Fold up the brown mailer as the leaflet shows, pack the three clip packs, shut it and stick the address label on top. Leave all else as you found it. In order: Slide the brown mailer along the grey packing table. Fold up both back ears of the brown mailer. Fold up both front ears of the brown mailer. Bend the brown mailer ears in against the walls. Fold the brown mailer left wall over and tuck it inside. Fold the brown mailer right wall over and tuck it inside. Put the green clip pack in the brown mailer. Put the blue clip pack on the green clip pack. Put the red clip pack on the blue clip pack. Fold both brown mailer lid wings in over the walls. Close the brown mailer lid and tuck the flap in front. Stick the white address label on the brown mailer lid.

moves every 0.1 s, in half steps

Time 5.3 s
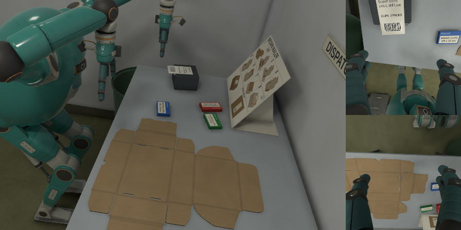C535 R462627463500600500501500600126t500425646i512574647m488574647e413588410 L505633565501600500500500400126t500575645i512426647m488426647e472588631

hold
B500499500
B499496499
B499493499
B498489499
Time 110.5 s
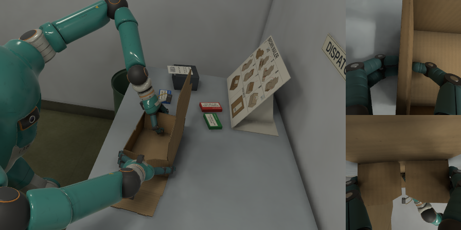C535 R500676428519551584402501521126t500413638i512586639m488587638e443615329 L514680481549586489479499402020t500523629i512486630m488485630e457591545

Rt500503501i500499500m500499500 L500504500t500498500i500499500m500499500
Rt500502501i500499500m500501500 Lt500492497i500504498m500504498
Rt500501501 Lt500486493i500509494m500509494
Rt500503502i500496502m500497502 L500502500501500499500t500483490i500513492m500513492
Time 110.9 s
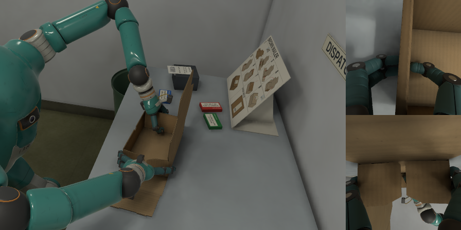C535 R500676428519551584402501521126t500412637i512587638m488590636e443615329 L514680481548587489480499402012t500517627i512488630m488488630e457591545

Rt500506503i500495503m500493504 L500502500501500496500t500488494
Rt500505503i500496503m500492504 L500500497500500489500t500491497i500513494m500513494
Ri500496502m500494503 L500500497498500487500
Ri500496502m500494503 L500502497498500487500t500490497i500514493m500514494
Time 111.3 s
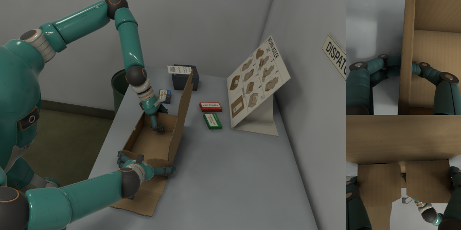C535 R500676428519551584402502521126t500412637i512587639m488589637e443615329 L514680482552585490480501402005t500512626i512491630m488490629e457591545

Rm500496503 L500504497498500487500t500490496i500514492m500514493
Rt500504502m500497502 L501506496497500489500t500489495i500514491m500514492
hold
Ri500497501
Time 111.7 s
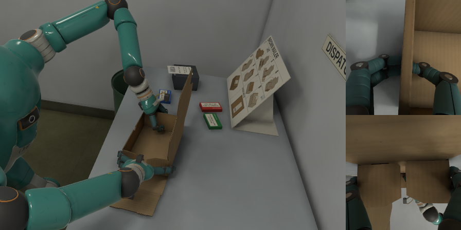C535 R500676428519551584402502521126t500412637i512586639m488589636e443615329 L514680482555583489480500402004t500512627i512491630m488490630e456592546

Rt500504503i500497502m500495503
Rt500506503i500496502m500493504 L501508496500500494500e504502496
Rt500507504i500495503m500492505 L503506497503500500500e505494488
Rt500505503m500492504 L503506497507500504500
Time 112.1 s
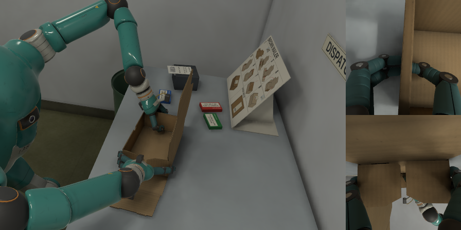C535 R500676428519551584402502521126t500413638i512586639m488589637e443615329 L514680482552584490479501402004t500512627i512491630m488491630e457591545

Rm500493504 L503506497506500500500
Ri500496502m500494503 L501504499504500493500t500490495i500515490
R502500504i500497502m500497502 L500506500502500486500
Rt500504502i500498501m500498501 L500510500499500483500
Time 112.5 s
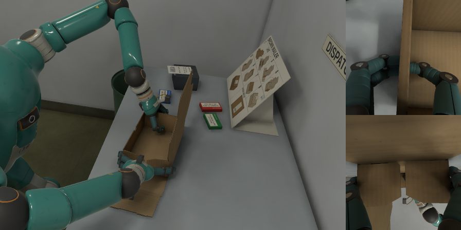C535 R500676428519551584402501521126t500412637i512586639m488588637e443615329 L514680482554584492479504402004t500512627i512491630m488491630e457591544

Rm500498501 L500516500
Rt500503502i500498501m500498501 L501524499t500488492i500513492m500512493
Rt500504502m500496502 L501526499
Rt500506503i500496502m500494503
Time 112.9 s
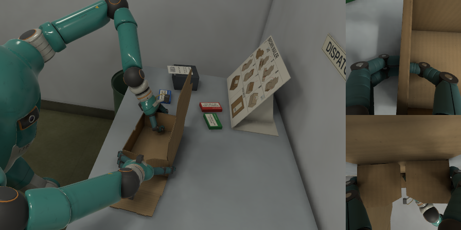C535 R500676428519551584402502521126t500412637i512586639m488589636e443615329 L514680482555583491479504402004t500512627i512491631m488491630e457591544

Rt500505503m500494504 L500524500
Rt500506503i500495502m500493504
Rt500507504i500494503m500491505 Lt500489493i500512492m500512493
Rt500507504 L500526500t500491494i500511493m500510494
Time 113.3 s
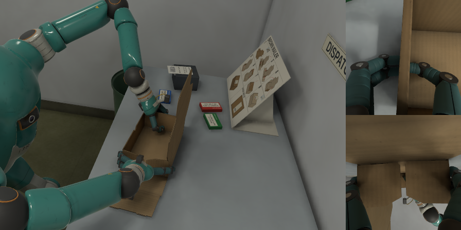C535 R500676428519551584402501521126t500413638i512586639m488588637e443615329 L514680482554583491479504402004t500512627i512491631m488491630e457591544

L500528500t500492495i500510494m500509495
Rm500491505 Li500509494
L500530500t500494497i500509495m500508496
Rt500505503i500496502m500493504 L500532500501498487500
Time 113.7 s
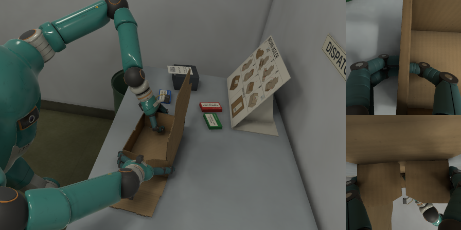C535 R500676428519551584402501521126t500413638i512585639m488587638e443615329 L514680482554583491478504402004t500512627i512491631m488491630e457591544

Rm500494503 L500534500i500508495
Rt500504503m500495503
Ri500497502m500496503 Lt500495497m500507496
Rm500496502
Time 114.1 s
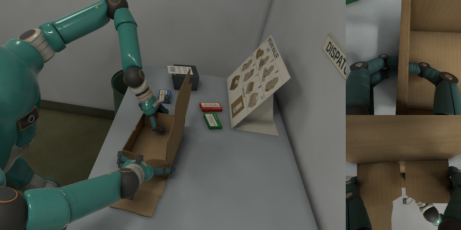C535 R500676428519551584402501522126t500412638i512586639m488588637e443616329 L514680481555583491477505403005t500512627i512490631m488491630e458591544

Rt500504502i500499501m500497502
Rt500503501i500499500m500499500 Lt500496498i500508496m500507497
Rt500502501i500499500m500501500 Lt500497498i500507496m500506497
Ri500499500m500501500 Lt500498499i500506497m500505498
Rt500504502i500497502m500497502
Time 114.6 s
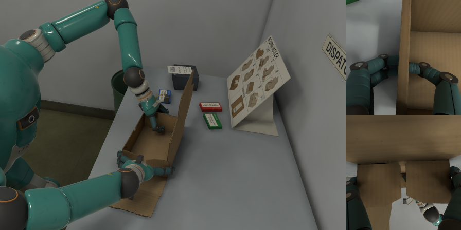C535 R500676428519551584402501522126t500412637i512587638m488591636e443615329 L515680481555583491477504403005t500512627i512490631m488491630e458591544

Rt500507504i500495503m500492504 Lt500498499i500505497
Lm500504498
Ri500493504m500492505 Lt500499499
Rm500493504
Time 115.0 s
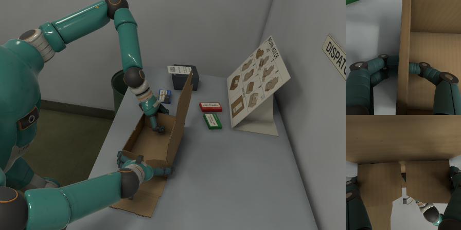C535 R500676428519551584402501522126t500414638i512586639m488588637e443615329 L515680481555583491477504403005t500512627i512490631m488490630e458591544

Ri500494503
Rt500504502i500496502m500495503 Lt500499500i500504498m500503499
Rt500503502i500497502m500497502 Li500501500m500501500
Lt500501500i500499500m500499500
Rt500503502m500497502 Lt500502500i500498500m500498500
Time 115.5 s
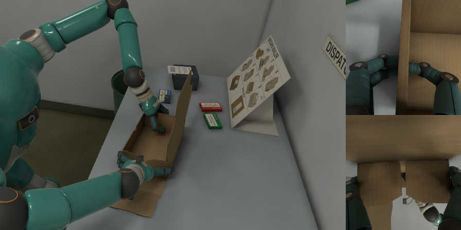C535 R500676428519551584402501522126t500413638i512586639m488588637e443616329 L515680481556583491478504403007t500513627i512489631m488489631e458591544

Rt500503502i500498501m500498501 L496536504t500504500i500497500m500497500
Rt500502501i500499500m500499500 Lt500505500i500496499m500496499
Rm500501500 Lt500504501i500493499m500493499
Rt500501501i500499500 Li500495500m500495500
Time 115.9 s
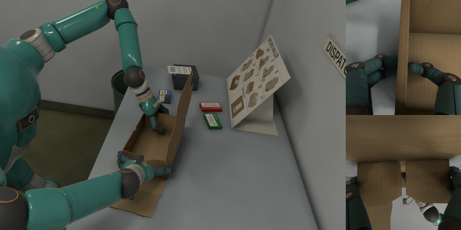C535 R500676428519551584402501522126t500412637i512587638m488589636e443616329 L515680481555583490477503403016t500518628i512485631m488485630e458591544

Rt500503502i500497502m500498502 Lt500501501i500497500
Rt500505503i500495502m500493503 Lt500501501
Rt500504502i500496502m500494503
hold
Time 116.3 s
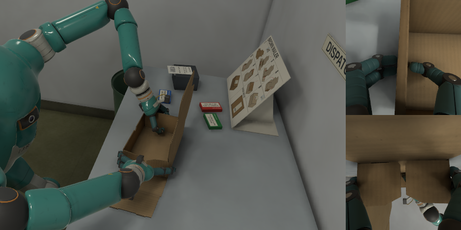C535 R500676428519551584402501522126t500412637i512586639m488588637e443616329 L515680481555583490477503403020t500519629i512482631m488482631e458591544

Rt500504503i500497502m500497502
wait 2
Rt500504502
Ri500498501
Rm500498501
Rt500503502m500499501
Rt500504503i500497502m500497502
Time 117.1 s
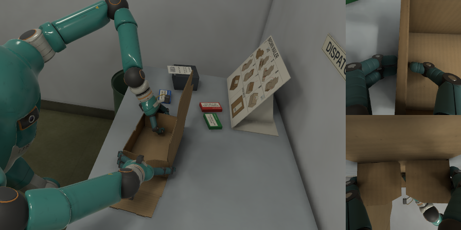C535 R500676428519551584402501522126t500412637i512586639m488589636e443615329 L515680481555583490477503403021t500519629i512482631m488482631e458591544

Rt500504502 L495528506
L495522506
Rt500503502i500498501m500498502 L497516506e507510495
Rm500498501 L499510504
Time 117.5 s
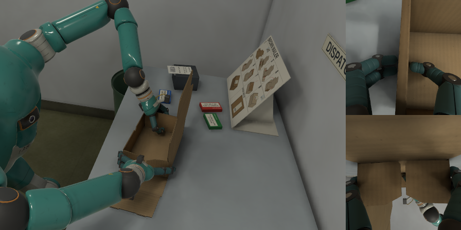C535 R500676428519551584402501521126t500412637i512587639m488590636e443615329 L515680481555583491478504402021t500519629i512482631m488482631e457591544

Rt500503502i500497501m500496502 L497510503
Rt500503502i500498501m500497502
Ri500499501m500499501
Ri500498501
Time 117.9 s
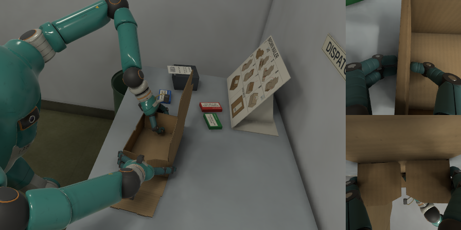C535 R501676428519551584402502521126t500411637i512587638m488590636e443615329 L514679481557582491479504402021t500520629i512482631m488482631e457590544

Rt500502501i500498501m500499501
R499502504t500501500i500499500m500499500
R496502504t500499500i500501500m500500499
Rt500498499i500502499m500501499
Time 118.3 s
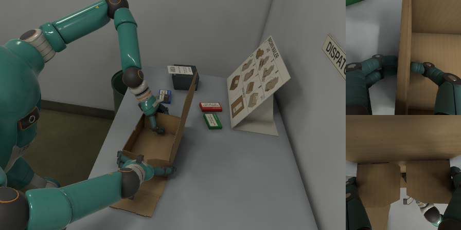C535 R500676428519551584402502521126t500409635i512588638m488591635e443615329 L514679481557582491479504402021t500520629i512482631m488482631e457590544

Rt500498499i500503498m500503499 Lt500499501
Rt500500499
Rm500501500
Lt500499500
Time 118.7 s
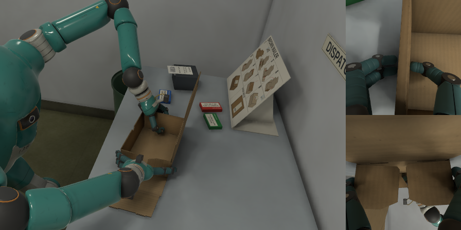C535 R500676428519551584402502521126t500407633i512590636m488596633e443615329 L514679481557582491479504402020t500519630i512482631m488482631e457591544

hold
Ri500498501m500499500 Li500504500m500504500
R499500501t500505503i500495503m500497502 L499512504500498503500t500500499i500505500m500505500
L499510504500498508500i500505500m500505500
L500506503500498508500i500505500m500505500
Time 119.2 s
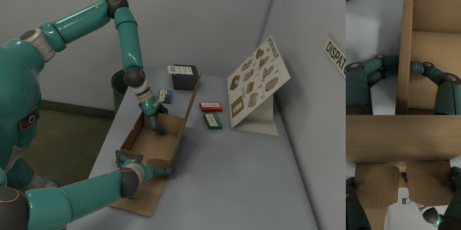C535 R500676428519551584402501521126t500408634i512589637m488595633e443615329 L514680481553584492479503402017t500519630i512486631m488486631e457590543

Rm500497502 L501504501499500507500i500505500m500505500e502508504
Rt500505503i500496502m500496503 Li500505500m500505500
Lt500497499i500502499m500502499
Rt500506504i500495503m500495503 Lt500490495i500506496m500506496
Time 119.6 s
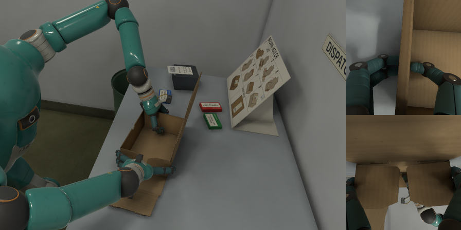C535 R500676429519551584402501521126t500409634i512588637m488595633e443615329 L514680482550586491479502402013t500519629i512489631m488489631e457591544

Lt500485492i500510493m500510493
Rt500507504i500494503m500494503 L500502500498500496500t500485491i500512492m500512492
Rt500508505i500492504m500494504 L499502499500500492500t500488494i500514492m500514492e500514511
L500502500498500487500
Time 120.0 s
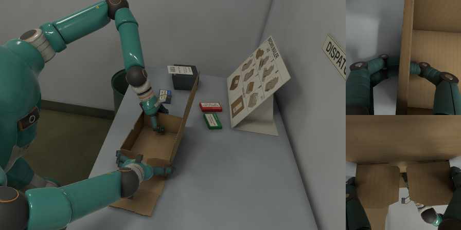C535 R500676428519551584402502521126t500410635i512587638m488593634e443615329 L514680482552585492479503402005t500512627i512491630m488490630e458592545

Rt500509505i500491504m500494504 L500504500497500486500
Rt500510505i500490505m500493504 Lm500514492
Rt500510506i500490505m500493504
hold
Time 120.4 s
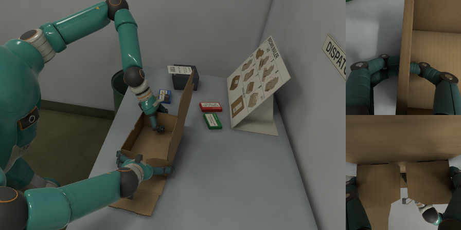C535 R500676428519551584402503521126t500413637i512586639m488590636e442615329 L514680482555583491480503402004t500512627i512491630m488491630e457593546

Rt500507504m500496503
Rt500505503i500493504m500498502
Rt500502501i500496502m500501500
Rt500500501i500497502 L501512499497502492500
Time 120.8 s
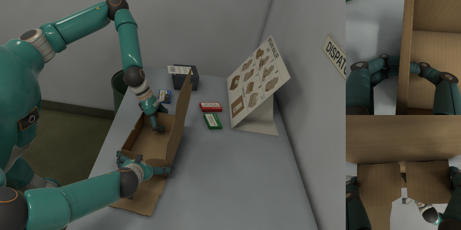C535 R500676428519551584402502521126t500413637i512586639m488591636e442615329 L514680482555583491480503402004t500512627i512491630m488491630e457593546

Rt500499499i500497501m500501499 L501518499497502489500
Rt500499499i500498501 L501522499
Rt500499499i500498501m500501499 L501526499t500487492m500514493
Rt500502502i500496503m500499501 L500528500
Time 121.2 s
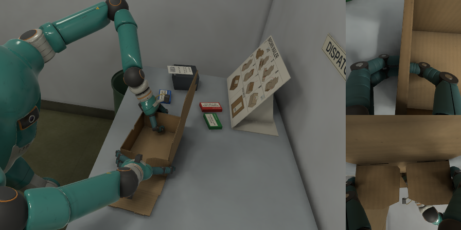C535 R499676429519551584402502521126t500409635i512587638m488593634e442615329 L514680482555583491479503402004t500512627i512491630m488491630e457593546

Rt500507504i500492504m500495503
Rt500512507i500488506m500492505
Rt500510506i500489505m500493504
Rm500495503
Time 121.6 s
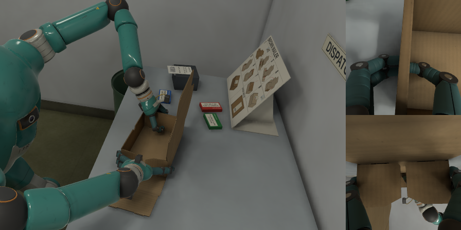C535 R499676428519551584402501522126t500413637i512586639m488590636e442615329 L514680482554583491479503402004t500512628i512491630m488490630e457593546

Rt500504502i500493504m500498501
Rt500501501i500495503m500501500
Rt500499500i500496502m500501499 L500524500
Rt500498499i500496502m500502499 Lt500489493i500513493m500513493
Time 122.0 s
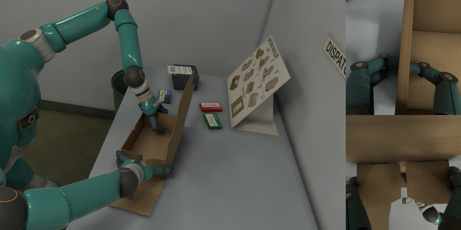C535 R499676428519551584402501522126t500411636i512587639m488591635e442615329 L514680482554583491479503402004t500512628i512491630m488490630e458593546

Ri500497501 L500526500t500491494i500511494m500511494
Ri500498501m500501499 L500528500t500492495i500510495m500510495
L500530500
Rt500504502i500495503m500498501 Lt500493496i500509495m500509496
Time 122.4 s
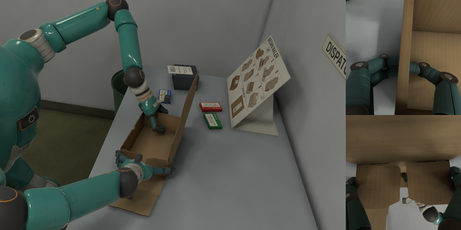C535 R499676428519551584402501522126t500409635i512588638m488593634e442615329 L514680481555583491479503402004t500512628i512491630m488490630e458593546

Rt500506503i500493504m500497502 L501532501
Rt500505503 Lt500494496
Rt500505503i500492504m500496502 L500532503
Ri500491504m500496502 Li500508496
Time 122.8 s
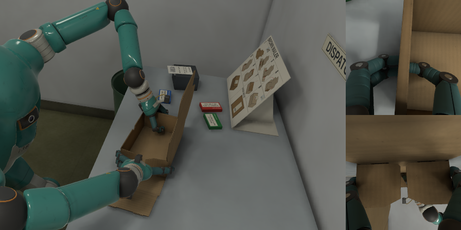C535 R499676428519551584402501522126t500412636i512587639m488591635e442615329 L514680481555583491478503402004t500512627i512491630m488490630e458593546

Ri500492504m500497502 Lt500494497
Rm500499501
hold
Rt500503502
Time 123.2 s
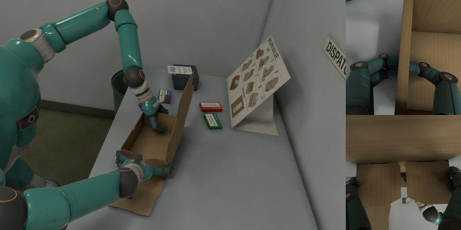C535 R499676428519551584402501522126t500412637i512586639m488590636e442615329 L514680481555583491478503402004t500512628i512491630m488490630e458593545

hold
Rt500502502m500499501 Lt500497498i500505498m500505498
L499534501t500499500i500501500m500501500
Rt500502501i500495503m500500501 Lt500501500i500499500m500499500
Rt500501501m500501500 Lt500503500i500498500m500498500
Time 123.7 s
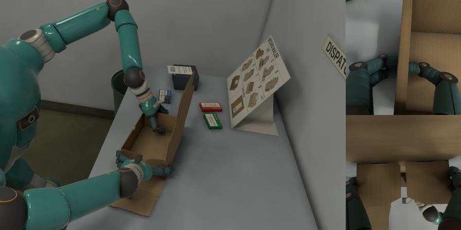C535 R499676428519551584402501522126t500411637i512586639m488591636e442615329 L515680481555583490478503402006t500512628i512489631m488489630e458593545

Rt500501500i500496502m500501499 Lt500504500i500497500m500498500
Rt500499500i500497502 L497530506498498490500t500507500i500493499m500494499
Rt500501501i500496502 Lt500505501i500493499m500493500
Rt500501501i500497502m500499501 Lt500504501m500493500
